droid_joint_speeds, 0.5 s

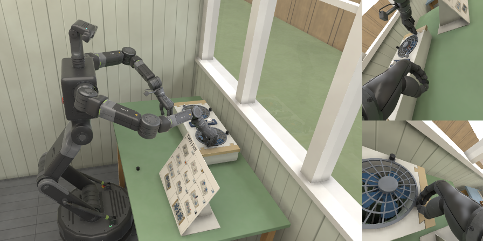R joints 74 34 -81 65 43 -67 69, 655 -297 922, 1 -1 -100, 87 -50 1, 7, tips 15 35 124, 24 59 125, 6 53 124, -10 43 56, -22 42 50. L joints 86 30 -103 99 68 -41 26, 480 13 932, 0 0 -100, -62 79 0, 8, tips 16 -36 124, 24 -60 125, 6 -58 125, -10 -43 56, -22 -42 51. Torso joints 350. Base. Camera 18 -1624 2006, 28 79 -54, 96 -29 6

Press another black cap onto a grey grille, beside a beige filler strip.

[-0.02, -0.02, 0.00, -0.04, -0.01, 0.02, 0.00, 1.00, 0.000, 0.000, 0.000, 0.001, -0.003, -0.002, 0.000, 0.000, 0.000, 0.000, 0.000, 0.000, 0.000, 0.000, 0.000, 0.00, -0.52, 0.14, -0.95, -0.06, -0.27, 0.45, 1.00, 0.000, 0.000, 0.000, 0.000, 0.000, 0.000, 0.000, 0.000, 0.000, 0.000, 0.000, 0.000, 0.000, 0.000, 0.000, 0.000, 0.000, 0.000, 0.000]
